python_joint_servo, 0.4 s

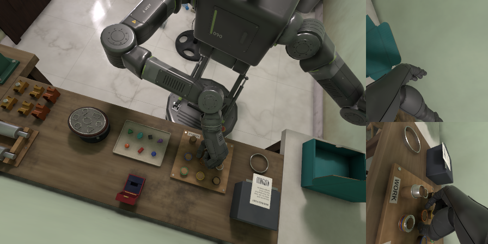R joints 95 8 -93 100 -137 63 -156, 502 134 27, 48 -14 -86, 32 95 3, 20, tips 15 22 124, 15 72 126, 6 43 74, -10 40 66, -22 39 59. L joints 18 65 62 143 73 -90 141, 358 385 378, 85 -51 10, -51 -77 38, 96, tips 15 12 123, 21 -106 124, 4 -106 125, -13 -107 122, -28 -104 102. Torso joints 188. Camera 686 82 685, -38 -11 -92, -48 87 9
right.servo_j([1.662, 0.132, -1.623, 1.751, -2.392, 1.092, -2.728])
right.gripper.move(0.020)
right.move_thumb(0.015, 0.022, 0.124)
right.move_index(0.015, 0.072, 0.126)
right.move_middle(0.006, 0.043, 0.074)
right.move_ring(-0.010, 0.040, 0.066)
right.move_little(-0.022, 0.039, 0.059)
left.servo_j([0.311, 1.130, 1.078, 2.490, 1.273, -1.573, 2.465])
left.gripper.move(0.096)
left.move_thumb(0.015, 0.012, 0.123)
left.move_index(0.021, -0.106, 0.124)
left.move_middle(0.004, -0.106, 0.125)
left.move_ring(-0.013, -0.107, 0.122)
left.move_little(-0.028, -0.104, 0.102)
torso.move(0.188)

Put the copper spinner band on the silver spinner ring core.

right.gripper.move(0.011)
right.move_thumb(0.015, 0.027, 0.124)
right.move_index(0.015, 0.066, 0.126)
right.move_ring(-0.010, 0.040, 0.067)
right.move_little(-0.021, 0.039, 0.059)
